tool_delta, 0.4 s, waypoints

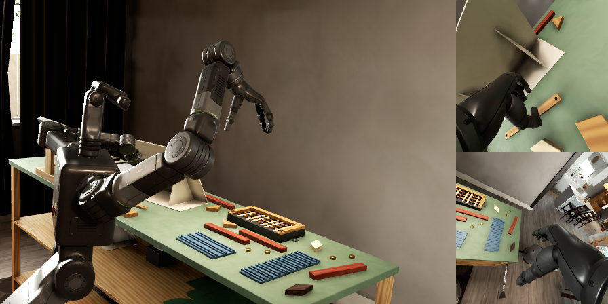R 69 210 1469, 0 100 0, 94 0 35, 96, tips 15 -12 123, 21 106 124, 4 106 125, -13 107 122, -28 104 102. L -338 615 2217, -15 99 8, -72 -6 -69, 21, tips 17 -21 106, 17 -72 107, 7 -44 74, -10 -40 66, -22 -39 59. Base. Camera 1572, 1 19 98, 100 -7 0

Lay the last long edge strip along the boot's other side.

R501499500500500500500t500500500 L499500500t500500500m500501499r500500500l500500500 B506492547
